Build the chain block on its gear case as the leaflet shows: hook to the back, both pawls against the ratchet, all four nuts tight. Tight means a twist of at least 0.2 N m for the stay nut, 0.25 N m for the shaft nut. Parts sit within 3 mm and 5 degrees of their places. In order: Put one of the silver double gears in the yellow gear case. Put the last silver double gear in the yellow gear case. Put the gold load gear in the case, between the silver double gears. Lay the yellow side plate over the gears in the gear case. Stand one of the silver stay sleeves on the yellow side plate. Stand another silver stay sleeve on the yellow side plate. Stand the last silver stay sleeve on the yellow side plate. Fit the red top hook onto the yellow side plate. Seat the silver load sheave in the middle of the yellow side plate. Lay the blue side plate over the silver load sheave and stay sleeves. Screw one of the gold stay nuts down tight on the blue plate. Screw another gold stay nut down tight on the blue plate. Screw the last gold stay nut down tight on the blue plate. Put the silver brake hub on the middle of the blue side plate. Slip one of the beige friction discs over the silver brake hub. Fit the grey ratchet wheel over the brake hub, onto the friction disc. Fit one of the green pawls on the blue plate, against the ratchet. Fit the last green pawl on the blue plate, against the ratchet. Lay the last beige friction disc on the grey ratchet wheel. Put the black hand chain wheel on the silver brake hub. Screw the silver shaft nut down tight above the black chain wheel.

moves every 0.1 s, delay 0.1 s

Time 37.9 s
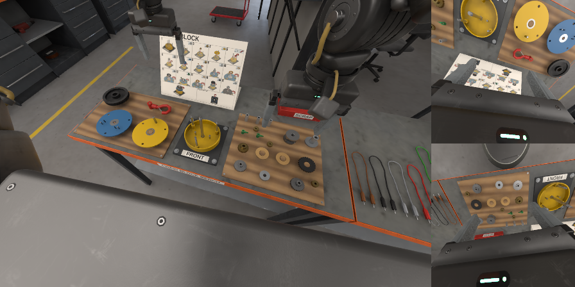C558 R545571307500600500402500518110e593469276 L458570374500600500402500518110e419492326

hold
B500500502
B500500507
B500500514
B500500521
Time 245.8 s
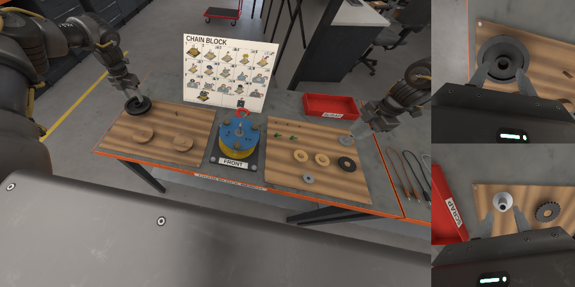C558 R646631344500600500505500400042e639538288 L402629392500600500598500479058e395537334

R501522501
R501514499
R501505499500500500500
hold
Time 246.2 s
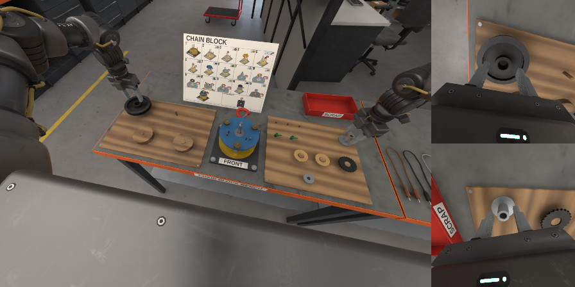C558 R647638344501600500506500400042e638543289 L402629391500600499598500479058e395537334

R499499500500500500470
hold
hold
hold
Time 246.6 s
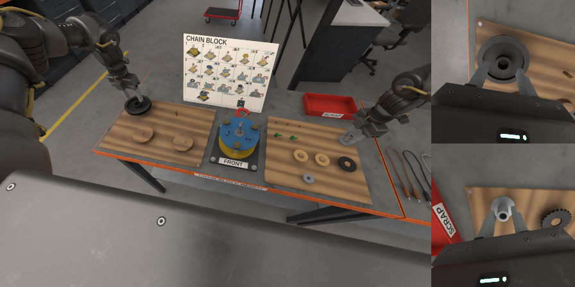C558 R647638345500600500506500400027e639543289 L402629392500600500598500479058e395537334

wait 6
R501500499
hold
hold
hold
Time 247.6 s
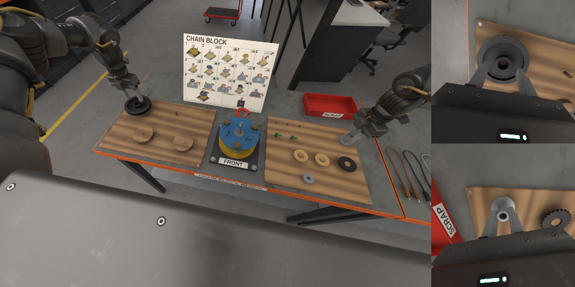C558 R647638344500600500506500400023e639543289 L402629392500600500598500479058e395537334

R495491500
R487482500500499500500
R474473500500497500500
R462470498500496500500
R453469498500496500500
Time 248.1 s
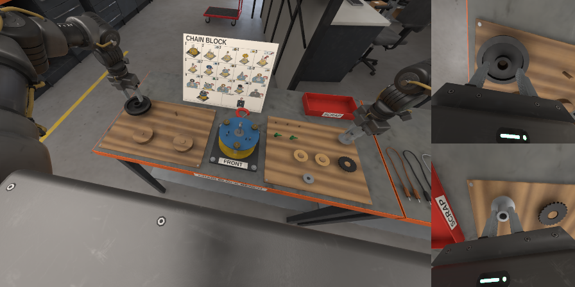C558 R640631344501600500508500400023e639537287 L402629392500600499598500479058e395537334

R450471498500495501500
R447474498499494501500
R447476499499493500500e486477511
R446477499499492500500e482473513
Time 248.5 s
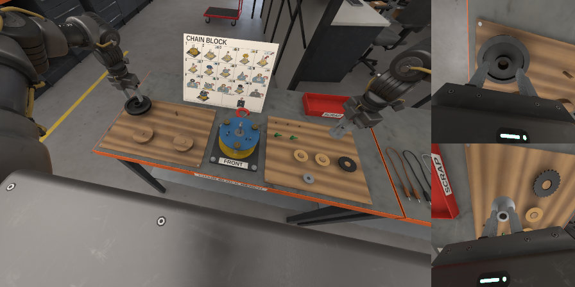C558 R623621343500600500514500401023e638533288 L402629392500600499598500479058e395537334

R445477498500492500500e481477514
R444479497500492501500e480481514
R445479498500492501500e475475515
R445481498500492500500e471476517
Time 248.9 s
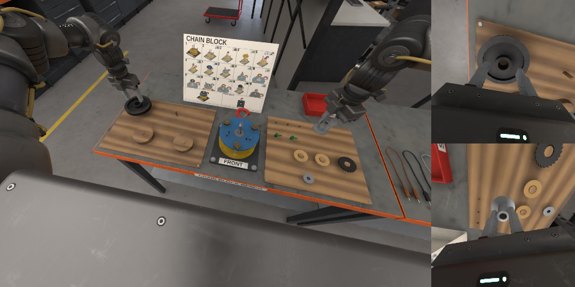C558 R599612342500600500526500404023e628521295 L402629392500600499598500479058e395538334

R445481498500491500500e470481518
R444482498499491500500e469485518
R444482499499492501500e467486518
R444484498500492501500
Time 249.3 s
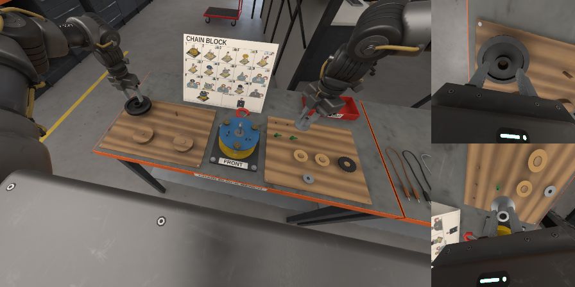C558 R579606342501600500536500407023e619516300 L402629392500600500598500479058e395538334

R444484498500492500500
R444486498500493500500e458483514
R443487498500493500500e454480512
R443488498500494500500e454484511
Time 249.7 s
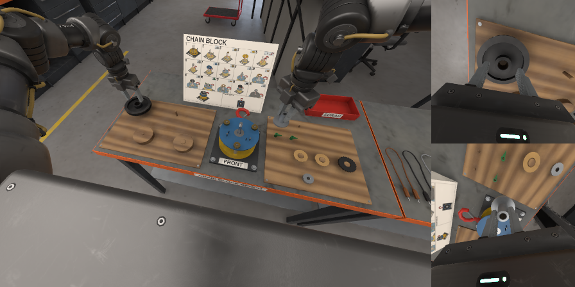C558 R554599341501600500547500412023e599508308 L402629392500600500598500479058e395538334

R444490498500494500500e454491511
R446495498500495501500e456497510
R451500499500496501500
R465506499
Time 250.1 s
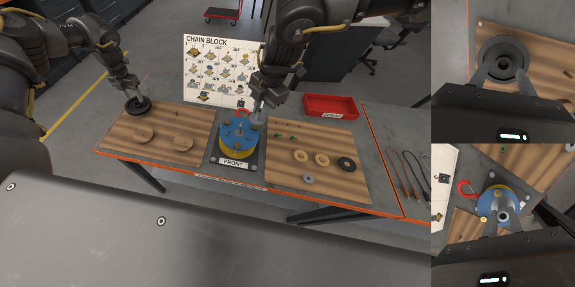C558 R535596340501600500553499415023e585506311 L402629392500600500598500479058e395538334

R479509499500499500500
R492507499
hold
hold
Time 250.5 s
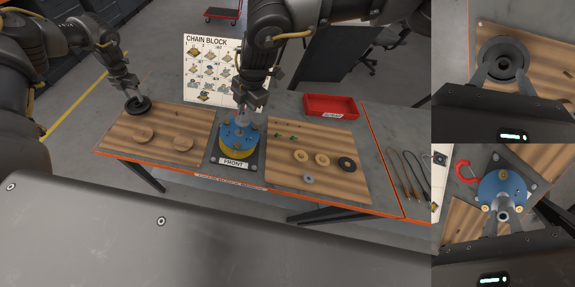C558 R524599339501600500555499416023e576508313 L402629392500600499598500479058e395537334

hold
hold
R499503501501500500500
R499508501
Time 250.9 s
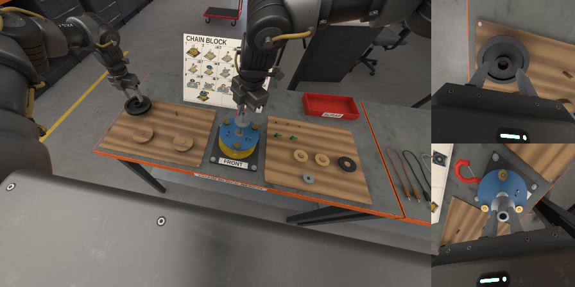C558 R524599339500600500555500416023e576508313 L402629392500600500598500479058e395537334

R499511501
R500511500
R500515500
R500521500
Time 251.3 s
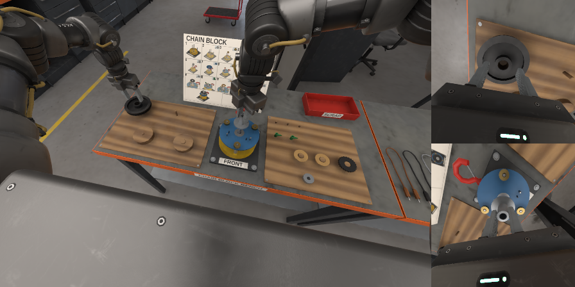C558 R524603340500600500555500416023e576511314 L402629392500600499598500479058e395537334

R500525500
R500526500
R500522499
R500516499
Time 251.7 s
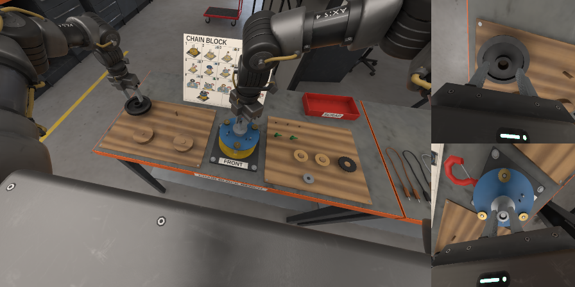C558 R524612340500600500555500416023e575517317 L402629392500600500598500479058e395537334

hold
R500502500
hold
hold
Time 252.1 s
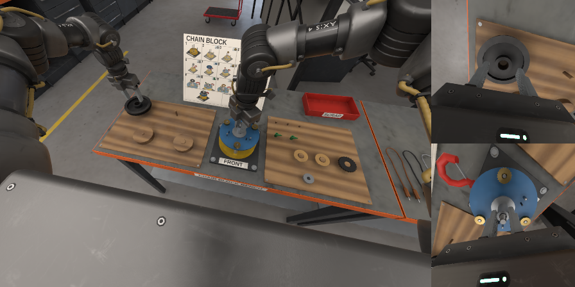C558 R524616340500600500555500416023e575521318 L402629392500600500598500479058e395537334

hold
R500500500500500500513
hold
hold
hold
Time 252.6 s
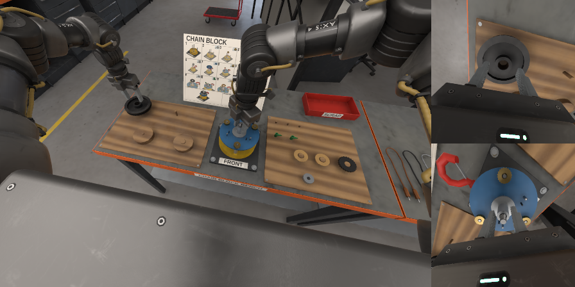C558 R524616340500600500555500416036e575521318 L402629392500600500598500479058e395537334

R501494499
R502483499500502500500e502484495
R505469499500505500500
R509457497500508500500
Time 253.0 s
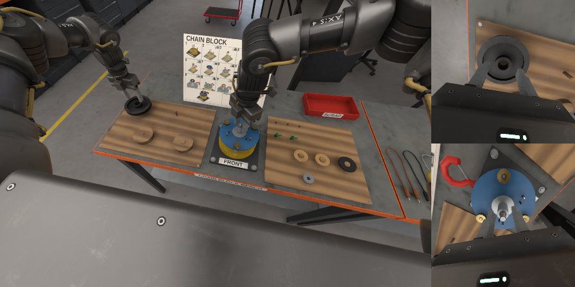C558 R525611340500600500552500415036e576516316 L402629391500600499598500479058e395537334

R519454494500511500508
R531459492500514500500
R543473489500516500521
R551490486500517500500
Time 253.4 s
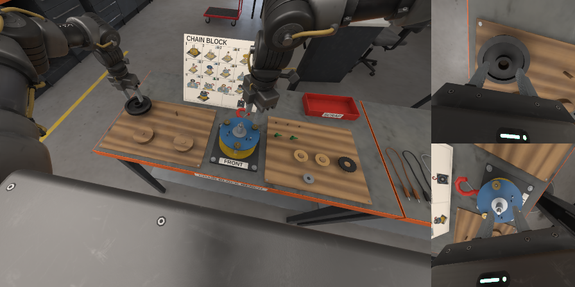C558 R533596338500600501539501408047e584507312 L402629392500600499598500479058e396538334

R556506485499519500515e550503484
R553517486499520500500
R550524487499520500500
R548528487500520500503
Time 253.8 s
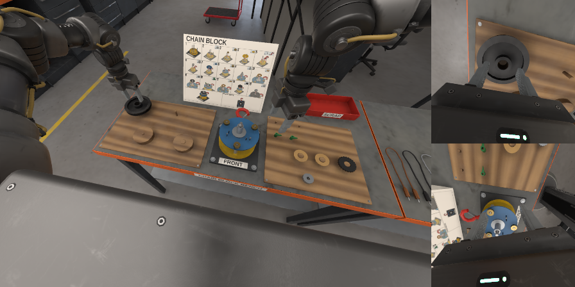C558 R554599332500600500513500401070e603508306 L402629392500600499598500479058e395538334

R546532488500520500500
R545535488500520500500
R544539488499519500500e534527485
R542541489500517500500e530528485
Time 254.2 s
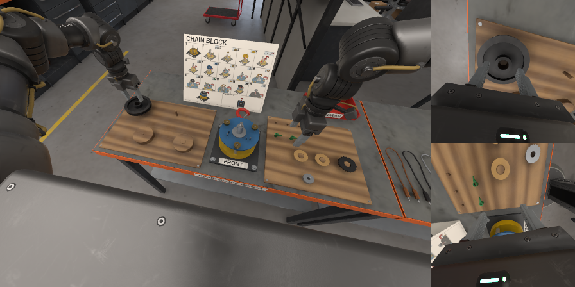C558 R573612328500600500486500401073e620518300 L402629392500600499598500479058e395538334

R538542490500515499500e527529486
R533543491500512500500e522532488
R525538493500509500500e516527491
R515530496500506500500
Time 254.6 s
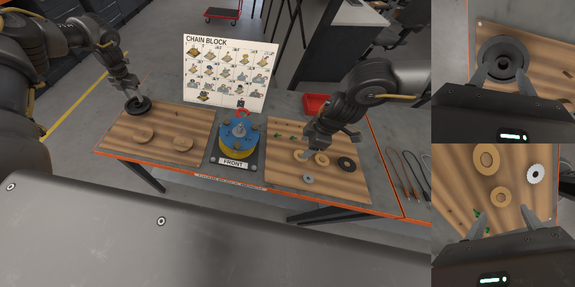C558 R587629324500600499467499406073e631530295 L402629392500600500598500479058e395538334

R507519498
hold
hold
hold
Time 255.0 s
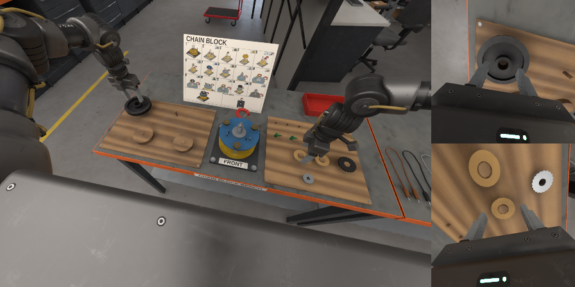C558 R590636323500600499463499407073e634536293 L402629392500600499598500479058e395538334

hold
R499507500
R498513501501500500500
R499515501
R500512501
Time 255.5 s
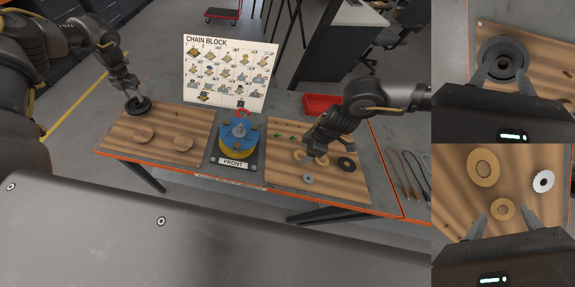C558 R590639323500600500463500407073e633539294 L402629392500600500598500479058e395538334

R500507500
hold
hold
R499500500500501500471
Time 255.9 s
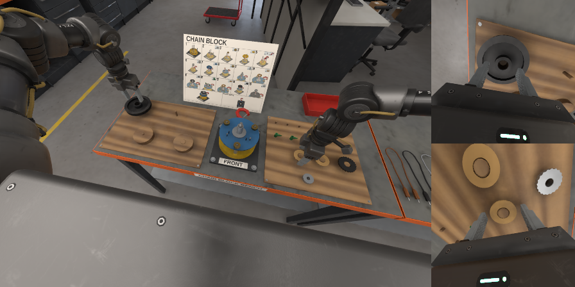C558 R590641324500600500463500407073e633540295 L402629392500600500598500479058e395538334

hold
hold
hold
hold
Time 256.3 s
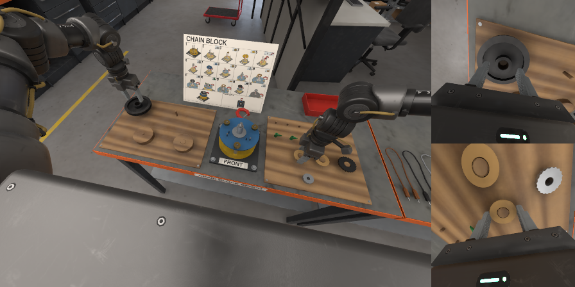C558 R590641324500600500462500407055e633540295 L402629392500600500598500479058e395538334

hold
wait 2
R500490500
R498477500
R490464502
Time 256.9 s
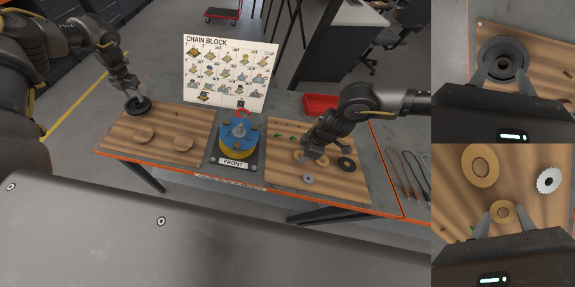C558 R589639324500600500462500407055e633538294 L402629392500600499598500479058e395538334

R480457504e486469507
R469457508e478466513
R461460510
R455465512
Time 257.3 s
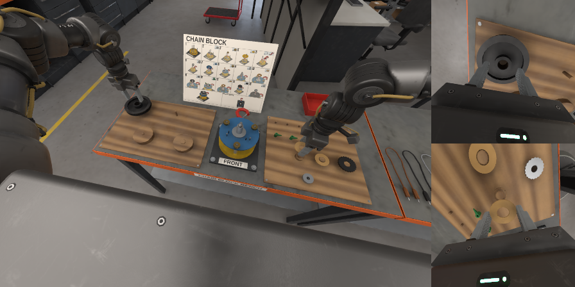C558 R581623326500600501462501407055e626525298 L402629392500600500598500479058e395538334

R452469512
R450474513
R449476513
R447479514e453483519
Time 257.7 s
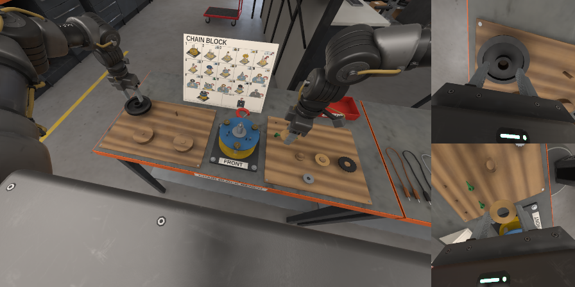C558 R561611331500600500462500407055e610518307 L402629392500600500598500479058e395537334

R446481514
R446484514
R445487513e448489513
R450492512e449487509
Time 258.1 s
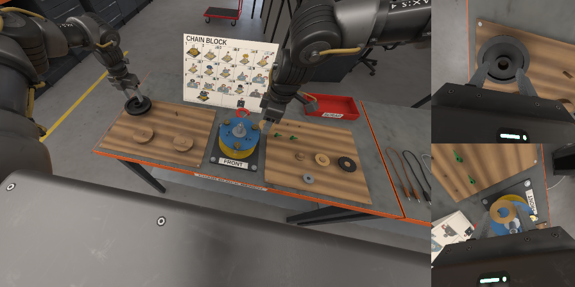C558 R543604335500600500462500407055e595514311 L402629392500600500598500479058e395537334

R457497511e455491506
R471506508
R485514504
R495519502
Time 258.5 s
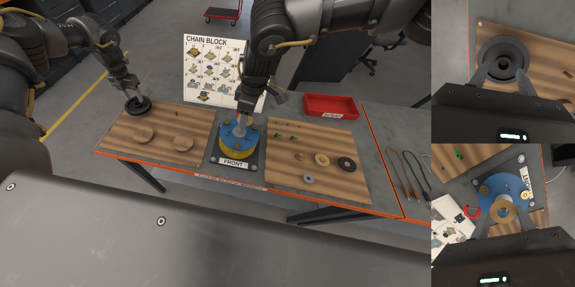C558 R526603339500600500462500407055e578511314 L402629392500600500598500479058e396538334

R500518500
R501512499
hold
hold
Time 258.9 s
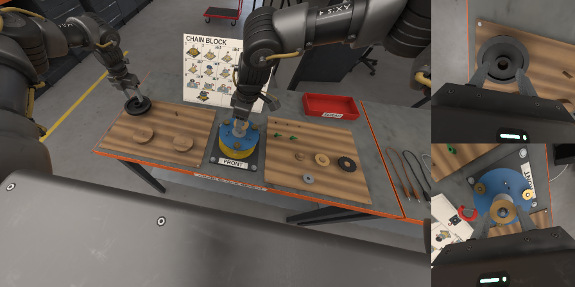C558 R524610340500600500462500407055e576516316 L402629392500600499598500479058e395537334

hold
R500500500
R500502501
R500506501500499500500
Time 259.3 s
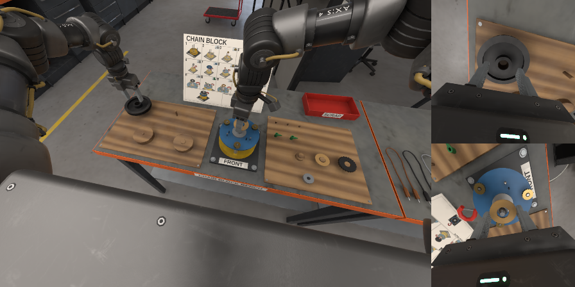C558 R524610340500600500462500407055e576516316 L402629392500600500598500479058e395537334

R500510501
R500511500
R500514500
R500517500
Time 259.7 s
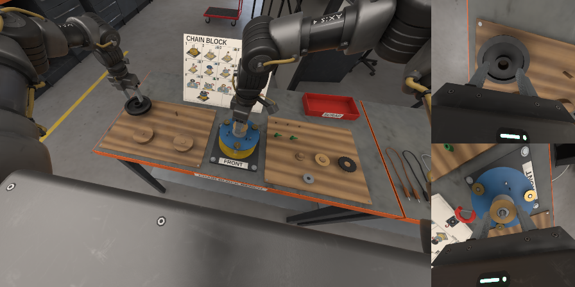C558 R524614340500600500463500407055e576518317 L402629392500600500598500479058e395537334

R500519500
R500516500
R500511500
hold
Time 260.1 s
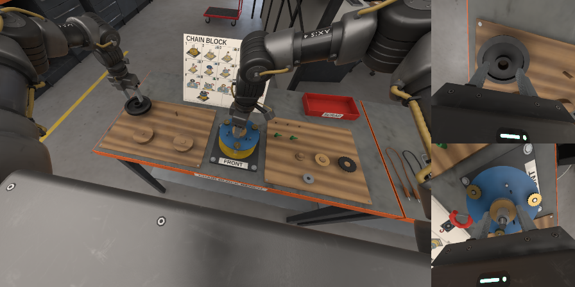C558 R524620340500600500463500407055e575523319 L402629392500600500598500479058e395537334

R501501500
hold
hold
R500500499500500500510
hold
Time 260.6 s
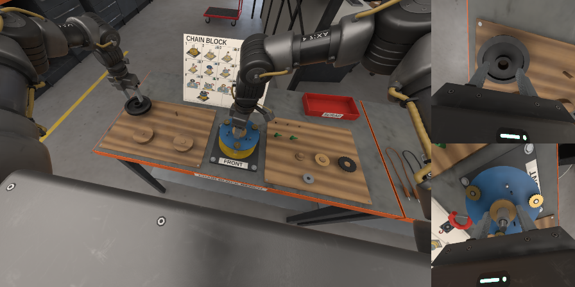C558 R524621340500600500463500407055e575525319 L402629392500600500598500479058e395537334

R500500500
hold
R501498500
R504491499
R510483497
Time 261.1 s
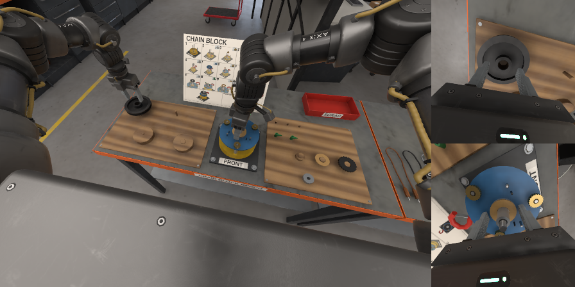C558 R524621340500600500463500407065e576524319 L402629392500600500598500479058e395537334

R523479494e524480491
R537481490500500500503
R549488488
R555496486499500500507
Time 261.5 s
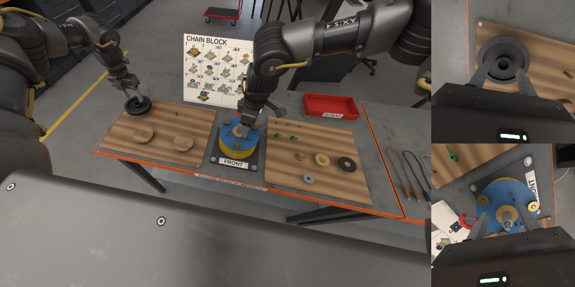C558 R532614338500600501463501407065e584518316 L402629392500600499598500479058e396537334

R556502486
R555505486499500500506e548499480
R554507486e546500478
R554509486500500499505
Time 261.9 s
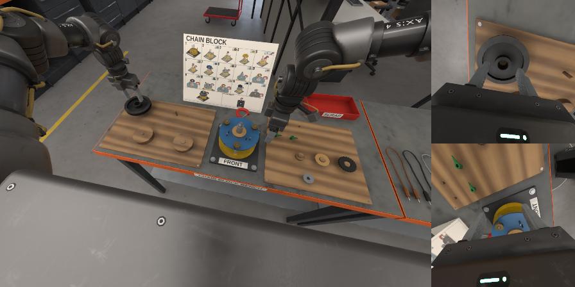C558 R556614332500600500463500407078e608517307 L402629392500600499598500479058e395537334

R555510487
R554511487
R555512486
R554513486e539508469
